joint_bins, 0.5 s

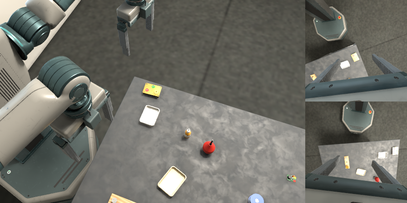R joints 120 10 -88 89 -60 97 -98, 520 46 289, 0 0 -100, 0 100 0, 128. L joints 155 70 -126 120 120 -103 47, 406 418 256, 0 0 -100, 0 100 0, 128. Torso joints 560. Camera 802 -94 946, -27 42 -87, 84 55 0

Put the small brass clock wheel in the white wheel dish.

128 128 128 128 128 128 128 255 109 128 134 129 118 137 128 97 128
